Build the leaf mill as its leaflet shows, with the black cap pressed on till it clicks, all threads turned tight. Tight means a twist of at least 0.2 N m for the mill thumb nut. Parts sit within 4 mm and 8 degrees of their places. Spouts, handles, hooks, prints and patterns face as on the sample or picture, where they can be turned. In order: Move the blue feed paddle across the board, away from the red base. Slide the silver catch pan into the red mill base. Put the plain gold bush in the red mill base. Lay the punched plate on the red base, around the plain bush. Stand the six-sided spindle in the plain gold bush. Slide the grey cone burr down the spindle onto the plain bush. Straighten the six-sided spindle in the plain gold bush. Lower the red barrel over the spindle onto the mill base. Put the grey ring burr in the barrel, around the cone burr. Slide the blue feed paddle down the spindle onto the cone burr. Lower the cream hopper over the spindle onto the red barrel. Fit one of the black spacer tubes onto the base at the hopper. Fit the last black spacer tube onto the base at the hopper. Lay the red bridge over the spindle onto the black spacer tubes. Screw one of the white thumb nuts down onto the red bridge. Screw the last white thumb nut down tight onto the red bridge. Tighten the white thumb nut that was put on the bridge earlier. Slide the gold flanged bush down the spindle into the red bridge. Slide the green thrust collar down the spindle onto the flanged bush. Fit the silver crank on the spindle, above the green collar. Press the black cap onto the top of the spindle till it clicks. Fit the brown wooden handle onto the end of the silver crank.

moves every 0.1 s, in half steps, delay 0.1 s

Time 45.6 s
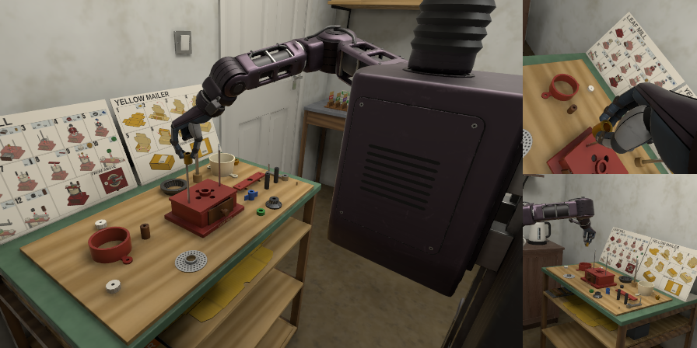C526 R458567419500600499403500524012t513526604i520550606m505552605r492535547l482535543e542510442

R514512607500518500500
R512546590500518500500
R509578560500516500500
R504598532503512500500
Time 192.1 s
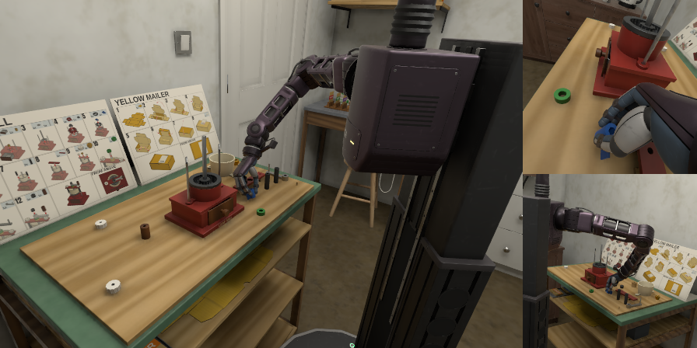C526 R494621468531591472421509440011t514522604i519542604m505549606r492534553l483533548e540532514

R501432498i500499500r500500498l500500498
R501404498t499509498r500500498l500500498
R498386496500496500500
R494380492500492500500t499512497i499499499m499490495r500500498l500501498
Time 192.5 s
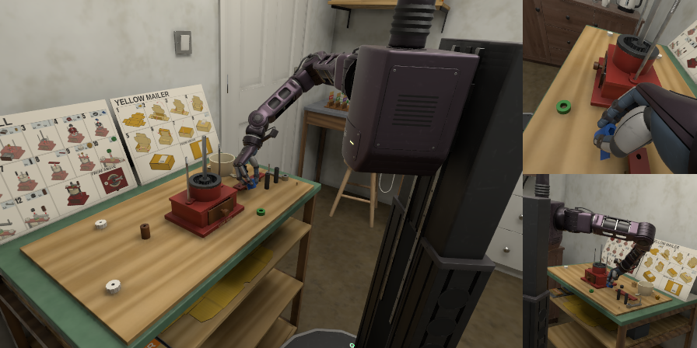C526 R494609468531591472420508440011t513521604i520540604m506548606r492534550l483533545e547528516

R486382485500488500500t500513497i499498499m499489495r500501498
R473386477500488500500t500514496
R459392468498486499500t500515496i499497499m499487494l500501499
R449398461500486497500r500501499
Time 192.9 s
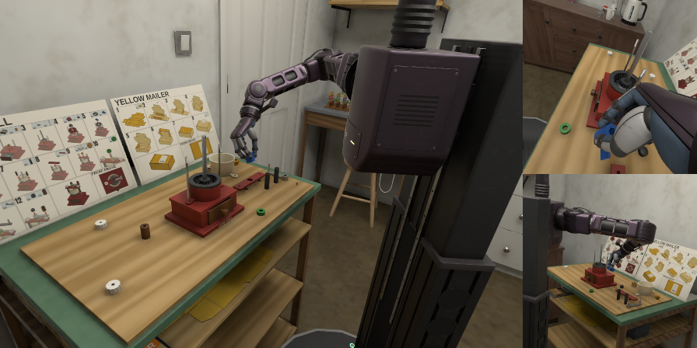C526 R492585466532591475424508435010t513522604i519540604m506548606r492534548l482534544e553525516

R440406453498486499500
R434414448500486500500
R428420443500486500500t500510498i500500501m497490496r499501499l500501500
R425428440500488500500m497489495
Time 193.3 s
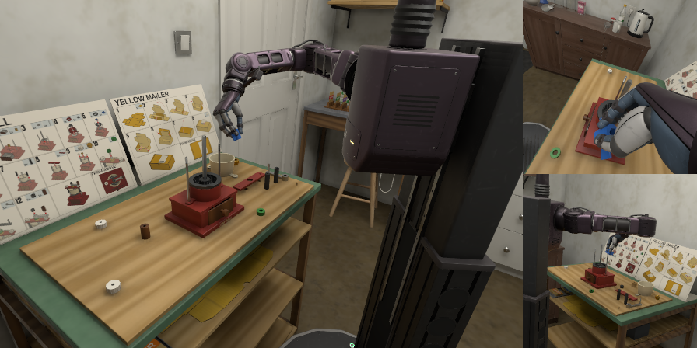C526 R480566458535591478431509428009t513522604i519539604m507548607r492535547l482534543e539520514

R422438438500488500500m498488494
R420448439500488500500t500508499m500490495
R431464446499490502500t499510498m500489495
R450484460499492502500t499512497e448482463
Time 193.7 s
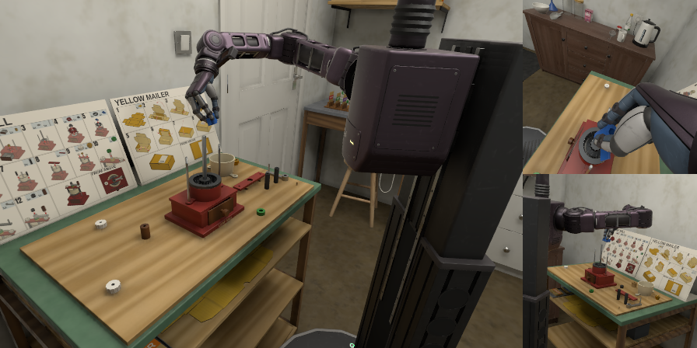C526 R465553446537591481438509422010t513521604i519540605m505547607r491536547l482535543e519513505

R473498477t500514496i500499499m499488494e471488478
Rt499512497m499489495e487498491
Rt499511497i501500500m499489494
Ri501501500
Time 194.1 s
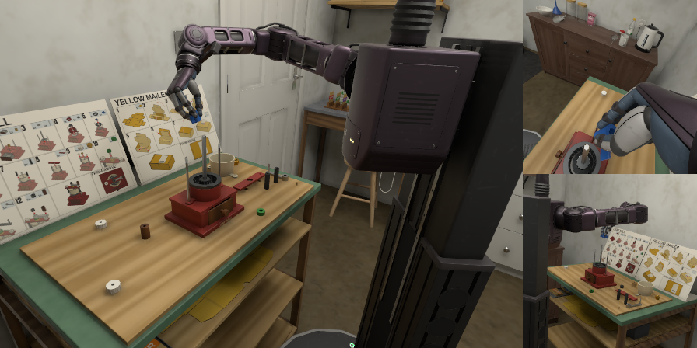C526 R457552441537591482441508420009t513522604i519540604m506548607r491536547l482535543e511511500

hold
Ri500501500
hold
Rt499507499i500501501m498491496
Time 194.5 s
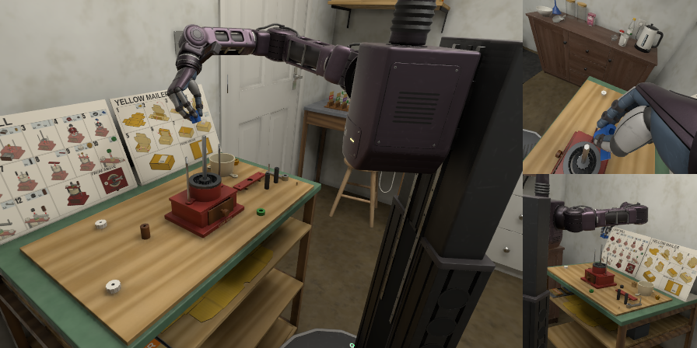C526 R457552441537591482441508420010t513521604i520540604m506548607r491536547l482535543e512511500

Rr500500501
Rt500507498i499498499m499492496l500499501
hold
hold
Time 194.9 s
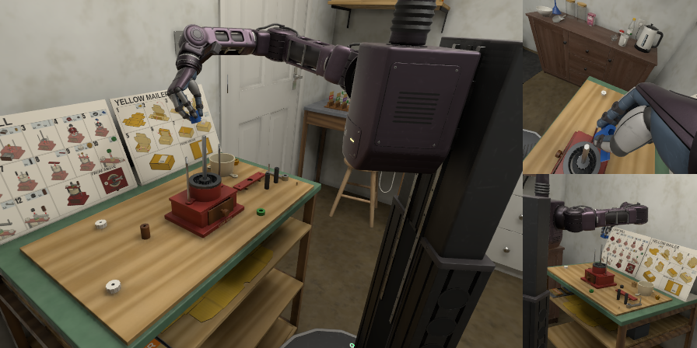C526 R457552441537591482441508420011t513520605i520541605m505547607r491536547l482535543e512511500

Rt499509498r500500501
Rt499510498m500492496r500499502
Rm500494497l501500500
Rr500499501
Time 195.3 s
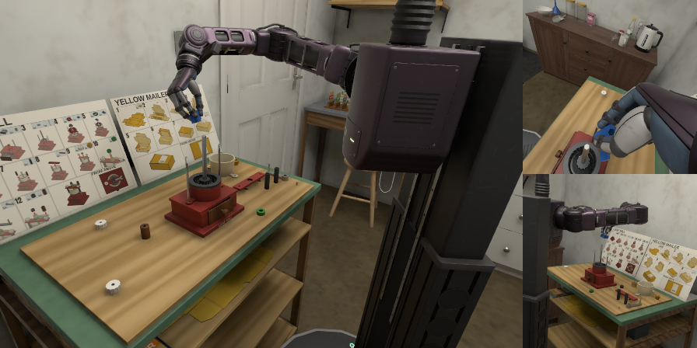C526 R457552441537591482441508420010t513520604i519540604m505547606r491536549l481534544e512511500

Rm499493497r500499501
hold
Rr500499501
Rm499493497r500499501
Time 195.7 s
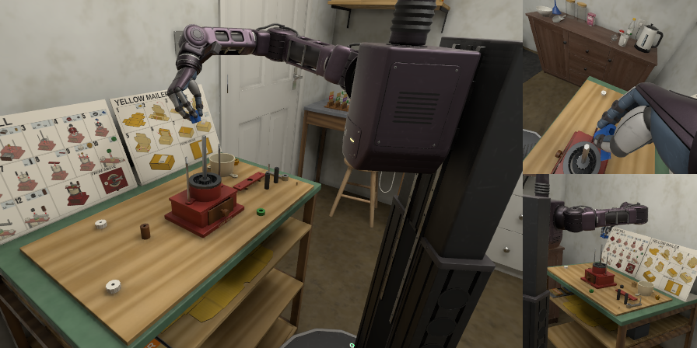C526 R457552441537591482441508420010t513521604i519540604m506548607r491534550l482534544e512511500

hold
hold
hold
R507500498500494506500
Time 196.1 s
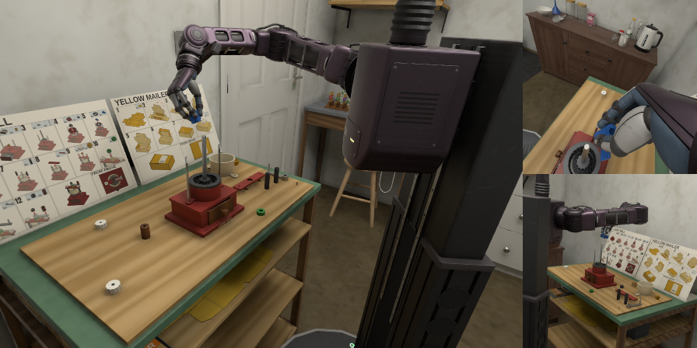C526 R457552441537591482441508420010t513521604i519540604m505548607r491533551l482534544e512511500

R511504496501488511500r500499501
R514508496500480518500
R517510496502474523500r500499501
R520510496502472525500r500499501
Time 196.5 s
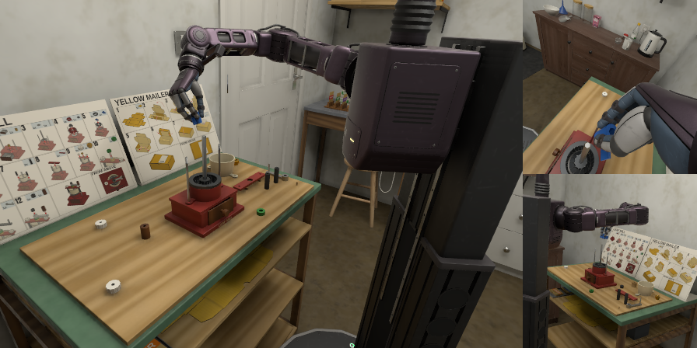C526 R459553441532593485446505416010t513521604i519540604m505548607r492532551l482534544e513512501

R521512494501472527500r500499501
R522512495501472527500m500494498r500499501
R521512497501470527500r500499501
R518512497500472524500
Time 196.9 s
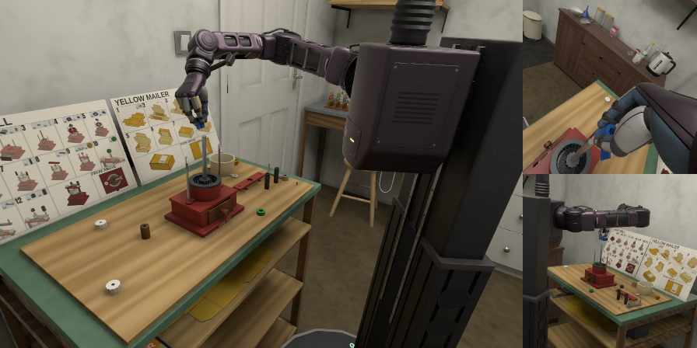C526 R462555441517598490464497407010t513522604i519540604m505548607r492531553l482534544e516515503

R517510496500476521500
R514512496500482516500
R510514498499488510500
R504514498
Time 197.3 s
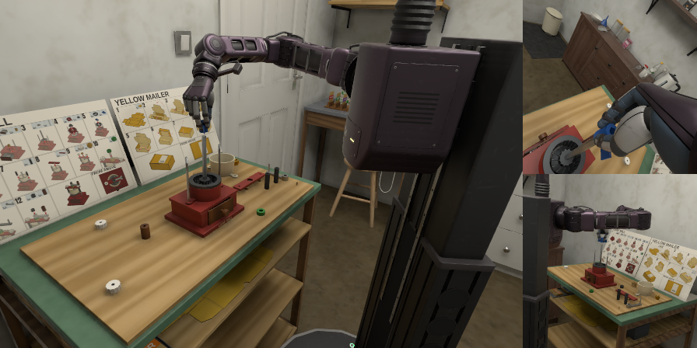C526 R465558441503600492481493402010t513522604i519540604m505549608r492531553l482534544e519517505

R501516498
R500514497
R500512497e500500500
R503508497e500498500
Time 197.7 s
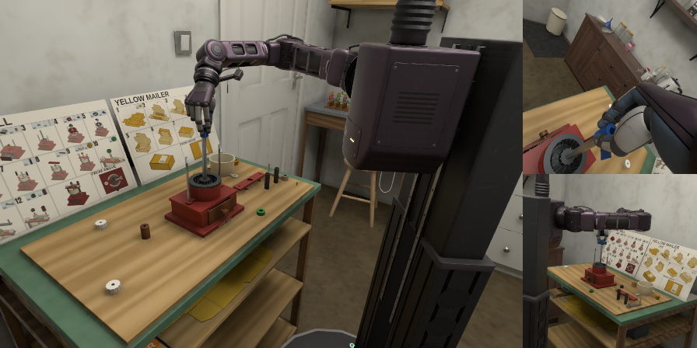C526 R465561441502600492483492402010t513522604i519540604m505549608r492531553l482534544e519518506

Re506496502
R501500498502500501500
hold
hold
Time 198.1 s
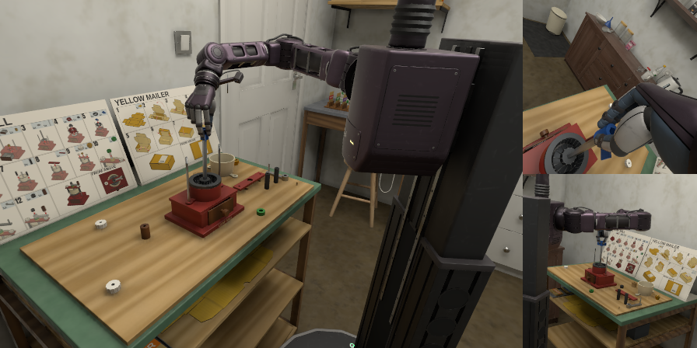C526 R465562441502600492483493402010t513522604i519540604m505549608r492531553l482534544e519518505

R503492497
R503486497e502488501
R503480497
R501480498
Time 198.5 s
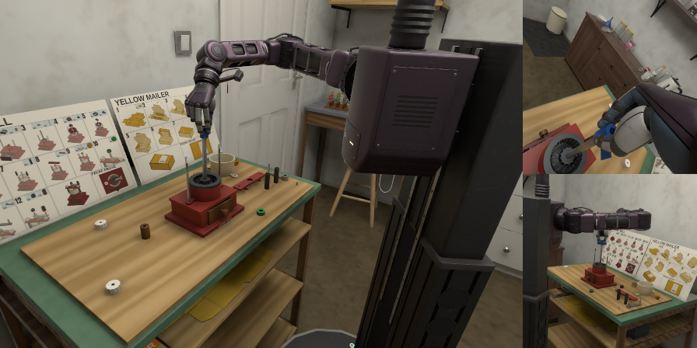C526 R465561441501600492483493402010t513522604i519540604m505549608r492531553l482534544e519517505

R501480498
R501478498
hold
hold
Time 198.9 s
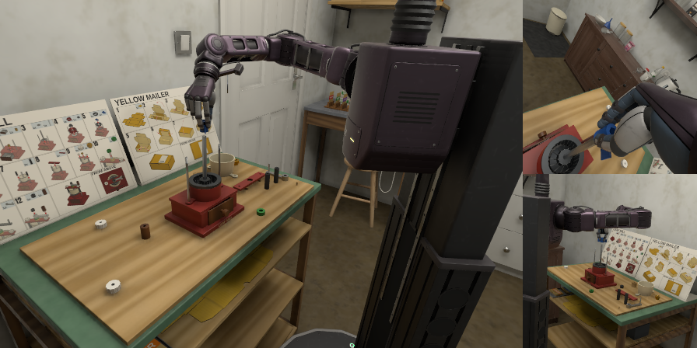C526 R465557441501600492483493402010t513522604i519540604m505549608r492531553l482534544e519515505

R500498497
hold
hold
hold
R515502507499508502500
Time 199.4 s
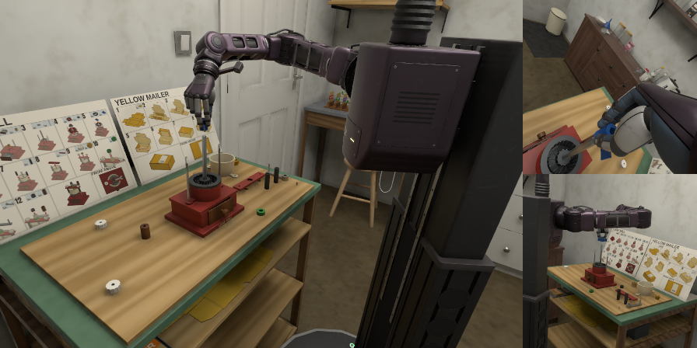C526 R465556441501600492483493402010t513522604i519540604m505549608r492531553l482534544e519515505

R528508519499518502500
R545524534499528502500
R553538540499536502500
R558548542499540502500
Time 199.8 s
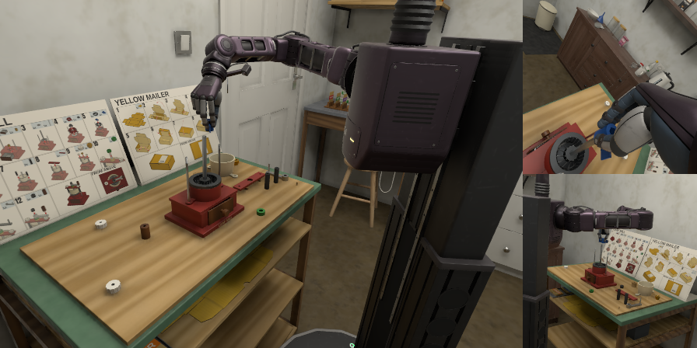C526 R469558444500600492473492404010t513522604i519540604m505549608r492531553l482534544e526516509

R557550541500540503500
R557554541500540503500
R554556541500542503500
R553558540499542502500
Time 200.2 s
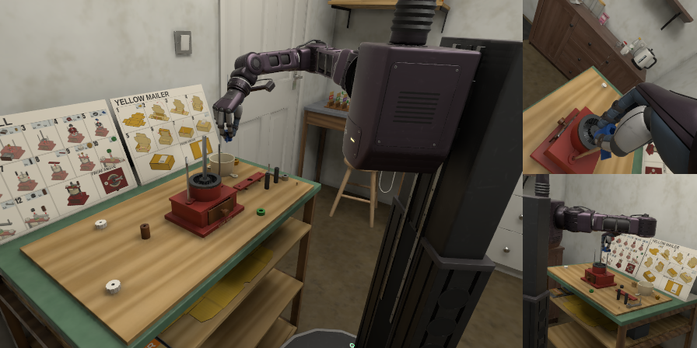C526 R480568453495600492448491415010t513522604i519540604m505549608r492531553l482534544e546521516

R553558540499542502500
R551560539502540501500
R548564536502540501500e576512492
R536578526502534501500e549514495
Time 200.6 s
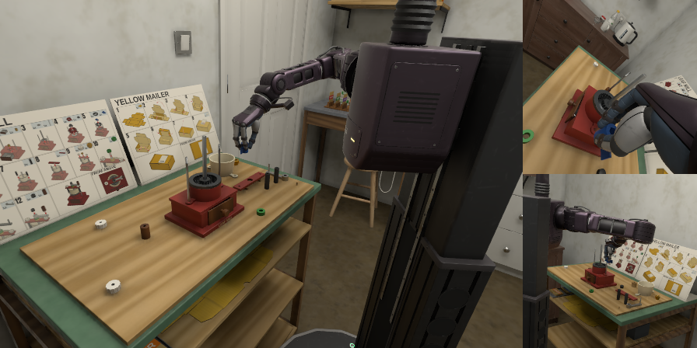C526 R491580462492599493426489434010t513522604i519540604m505549608r492531553l482534544e564524517

R521590515502524501500e508510499
R508598507502512501500e465502504
R500598500e442502506
R500586497e436506503
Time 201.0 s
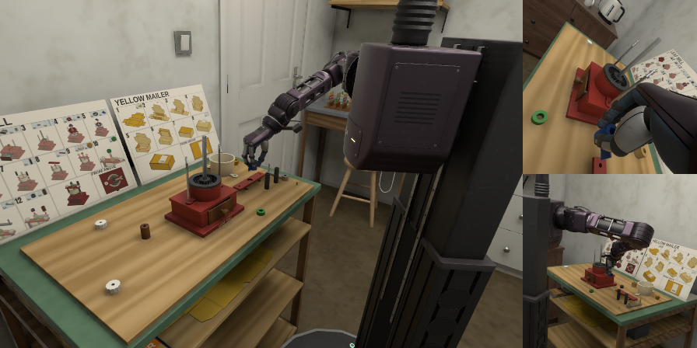C526 R496597466490599495415488448010t513522604i519540604m505549608r492531553l482534544e567526516

R500572497
R500556497
R500546497
R498536499
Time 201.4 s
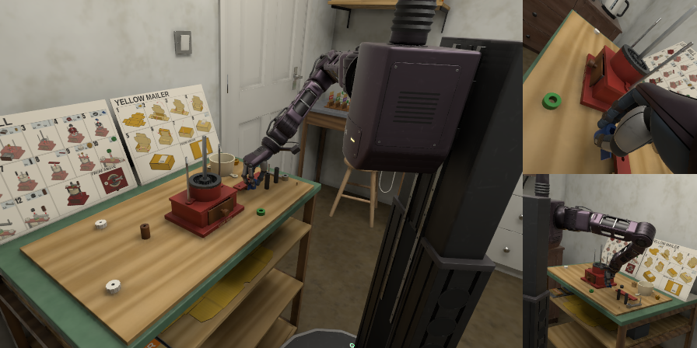C526 R496612466490599495415489448010t513522604i519540604m505549608r492531553l482534544e555528516

R498528499
R498522499
R500518497
R500516497
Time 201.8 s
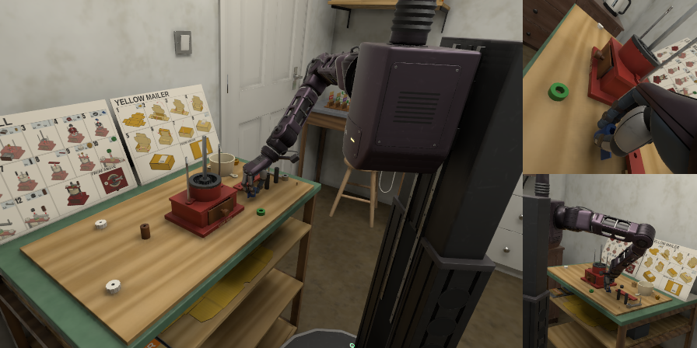C526 R496619466490599495415489448010t513522604i519540604m505549608r492531553l482534544e550530516

R498512499
R498506499
hold
hold
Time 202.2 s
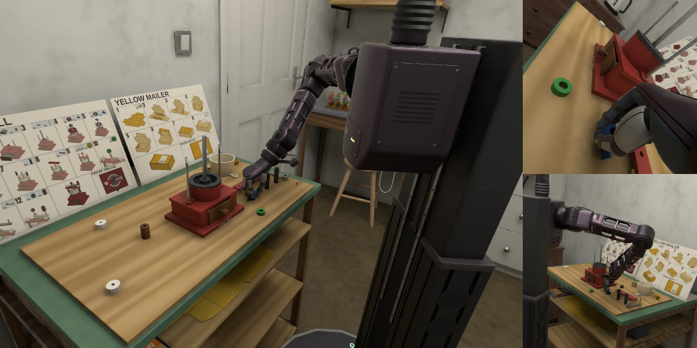C526 R496621466490599495415489448010t513522604i519540604m505549608r492531553l482534544e549531516

Rt500504499m500496499r500499501
Rt501500500i500499500m500499500r500500501
Rt500498500i500502500m500502500r500501500
Rt500496500i501505500m500504499r500501499
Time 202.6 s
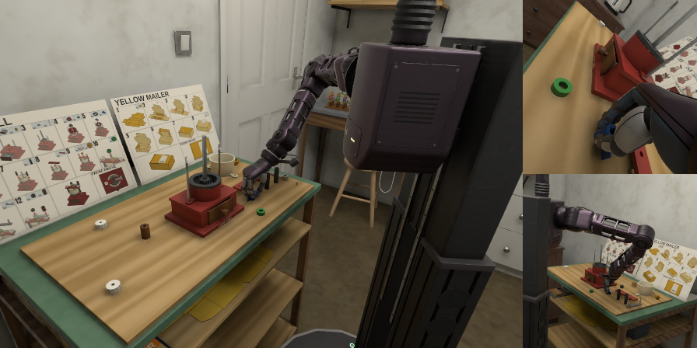C526 R496621466490599495415489448011t513521604i519540605m506550608r492530554l482534544e549531516

Rt499490500i500516500m499515498r500501500l500500501
Rt500480500i502529500m499524497r500501501
Rt500486500i500523501m500519498r500502502l500499504
Rt500495500i500517501m500509499
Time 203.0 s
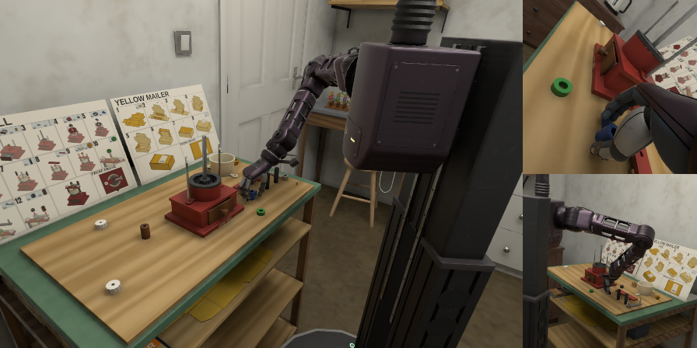C526 R496621466490599495415489448045t513507605i521561605m505568606r492531554l482534545e549532516

hold
Rr500501500
R500492497r500501500l500500501
R500476497
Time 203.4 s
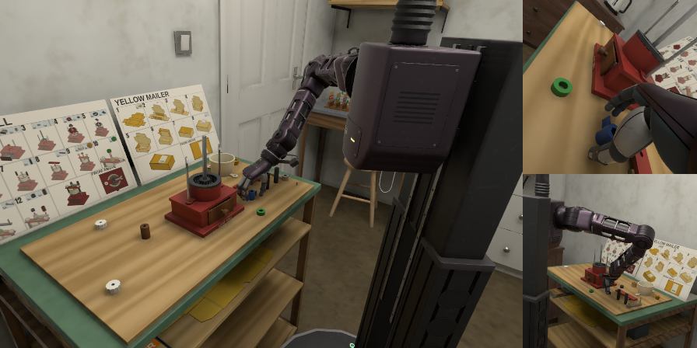C526 R496621466490599495415489448054t513506604i520572606m505573605r492533555l482533548e549531515

R500468500498496496500l500500501
R499472502498492490500l500500501e521488503
R496480502496488486500
R496488499496486486500
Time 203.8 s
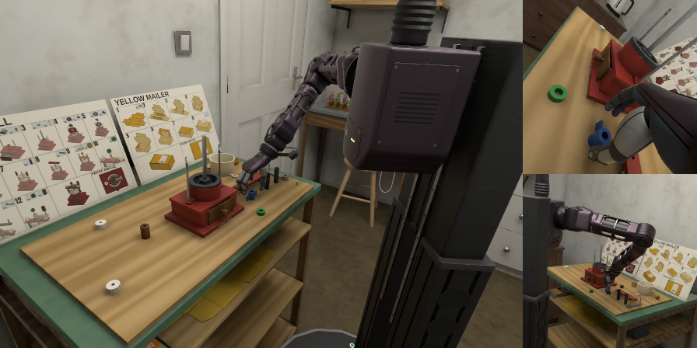C526 R496616466494600494417492445054t513506604i520572606m505573605r492534555l482533549e552529516

R492490501495486488500
R493494502495486488500
R493494502495486488500
R494494500495484485500
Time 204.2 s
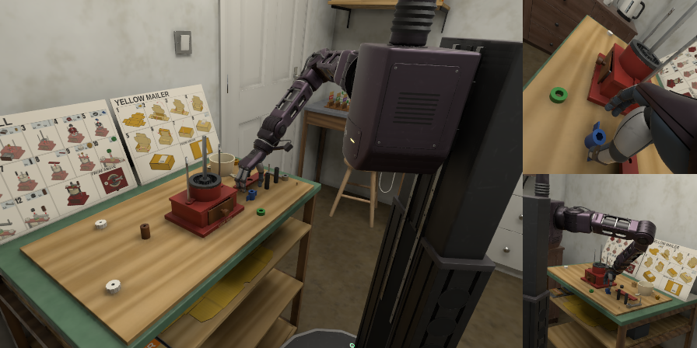C526 R495614467503599490422497438054t513506604i520572606m505573605r492534555l482533549e549527516

R493490499494480482500
R491488498493478478500
R491488498490474475500
R491488498490474475500e464508490
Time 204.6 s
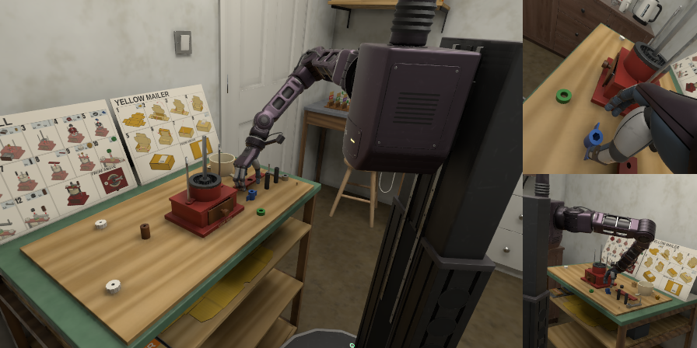C526 R494613467518598488431504428054t513506604i520572606m505573605r492534555l482533549e544525515

R490488499490474475500e462516489
R492490501491478479500
R493492499493482483500
R497494497496490489500
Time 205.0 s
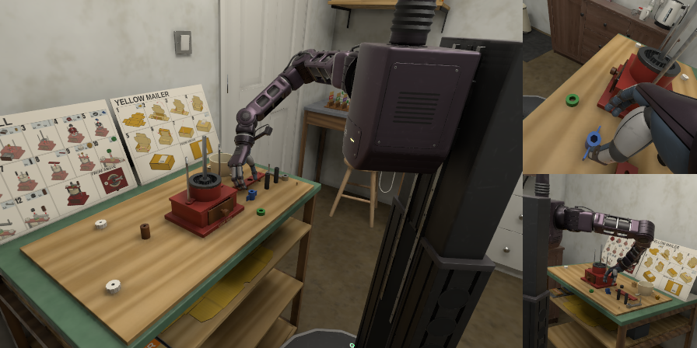C526 R492610468535592485445508417054t513506604i520572606m505573605r492534555l482533549e537527513

R500496497498496496500
R501498498
hold
hold
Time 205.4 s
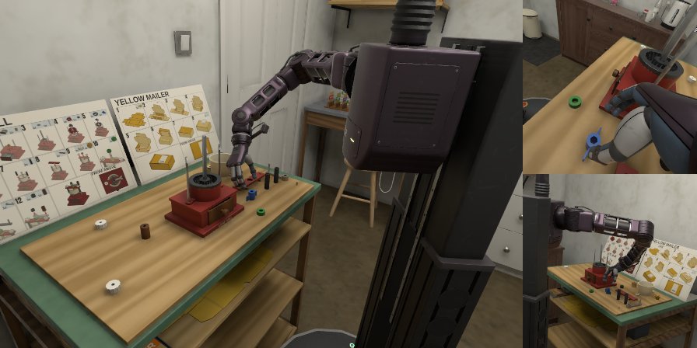C526 R492610468539591485448508415054t513506604i520572606m505573605r492534555l482533549e534528512

R507508501501506498500t500505500i500497500m500495500l501499501
R515516505501512498500e522512505
R517530504500512500500t500505500i500497500m500495500e520520504
R513540503500510500500t500505500i500496500m500495500
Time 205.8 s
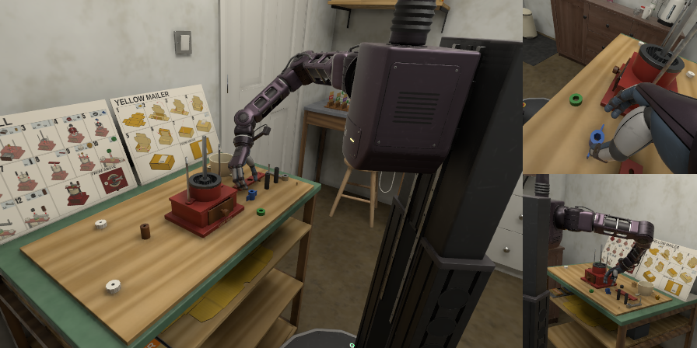C526 R494612468538591484444509418046t513510604i520570606m505568605r492534555l482533550e535529513

R507542501i500496500m500495500
R501534498t500504500i500495500m500495500
R500520497t500504500i500494500m500495500
Rt500504500i500494500m500495500
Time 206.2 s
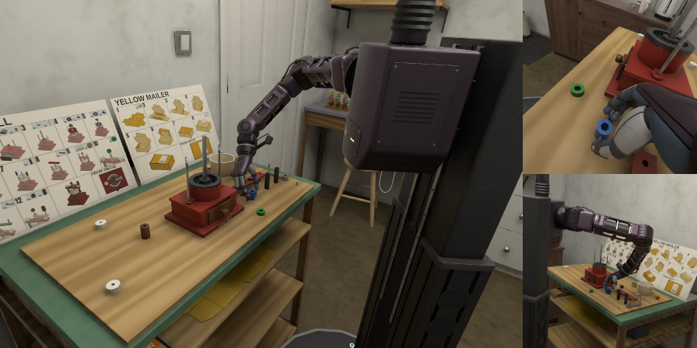C526 R495620469538591482441509420036t513515604i520565606m505562605r492534555l483532550e535532512

Rt500501500i500493500m500495500
Rt500499500i500493500m500495500
Ri500493500m500495500
Ri500492499m501495500
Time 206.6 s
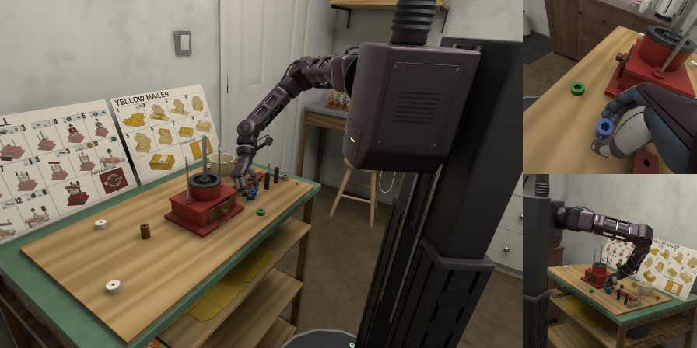C526 R495620469538591482441509420029t513515605i520557606m505556605r492534555l483532550e535533512

Ri499492499m501495500
Ri499493500m500495500
Rt500503500i499497500m500499500
Rt500510499i499498499m500498499l500500499
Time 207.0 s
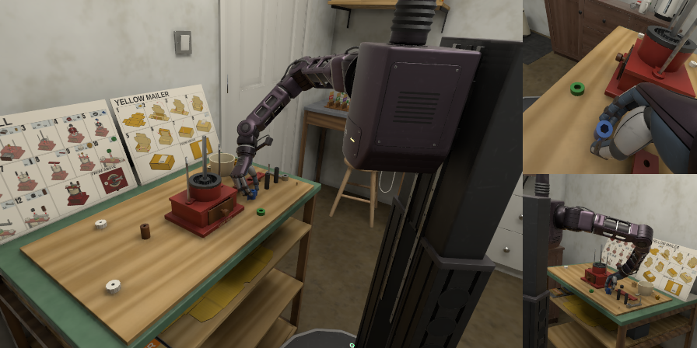C526 R495620469538591482441509420026t513512605i520550606m505552606r492534555l483532550e535533512

Rt501516497i499495497m500496497r500500498l500500498
Rt501519496i499493496m500493496
Ri499493497r500500497l501500498
Rt502519496i498491497m499492497l501500498
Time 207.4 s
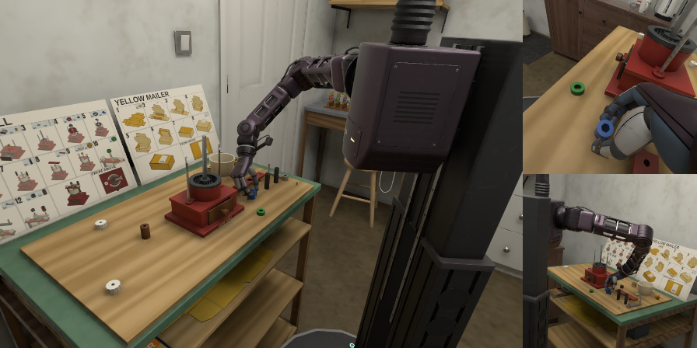C526 R495620469538591482441509420025t512514605i520550605m506552605r492534554l482532548e535533512

Ri498492498r500500498
Rr500500498l500500498
hold
R498498499r500500498l500500498
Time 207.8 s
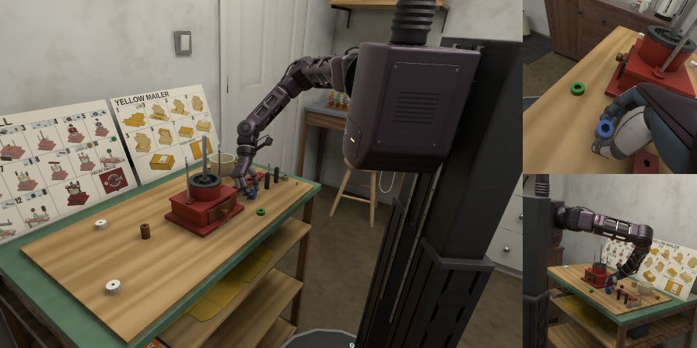C526 R495620469538591482441509420025t512514605i520550605m505552605r492533551l483533546e535533512

hold
Rr500500498l500501498
R500500497
hold
Rr499501499l500501499
R501498498
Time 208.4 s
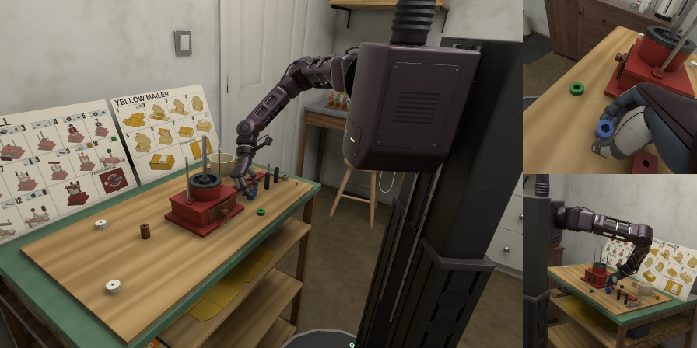C526 R495620469538591482441509420025t512514605i520550605m505552605r492534548l482534543e534533512

R501496498
hold
R500496497r500501499l500501500
hold
hold
